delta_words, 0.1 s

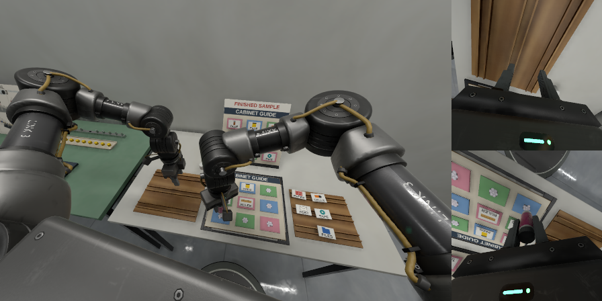R -19 535 226, 0 100 0, -88 0 -48, 25. L -205 562 365, 0 100 -2, 2 2 100, 49. Base. Head 16 47. Camera 637, 0 73 68, 100 0 0

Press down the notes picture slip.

R near 1 close 25 L right 0 B500500499
